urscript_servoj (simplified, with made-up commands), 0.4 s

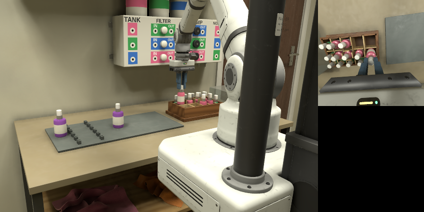R joints 19 40 88 0 52 -19, 626 -200 145, -1 0 -100, 1 100 0, 17. Torso joints 496. Base. Camera -368 515 382, 83 -50 -26, -51 -86 2
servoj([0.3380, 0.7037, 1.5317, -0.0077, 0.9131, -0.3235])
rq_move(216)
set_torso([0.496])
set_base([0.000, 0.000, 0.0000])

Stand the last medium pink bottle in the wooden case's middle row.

servoj([0.3376, 0.7406, 1.5423, -0.0080, 0.8651, -0.3227])
rq_move(255)
set_base([0.000, 0.000, -0.0004])
